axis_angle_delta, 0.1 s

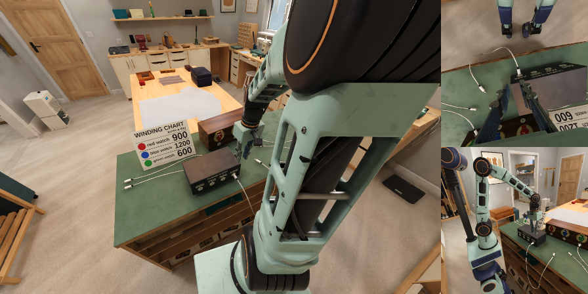R 391 -93 1076, 5 3 -100, -23 97 2, 28. Camera -2 114 1558, 69 -19 -70, -27 -96 0

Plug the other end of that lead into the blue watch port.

position: 2.5 -4.3 -0.4; rotation: 0.09 -0.15 0.98 4.1
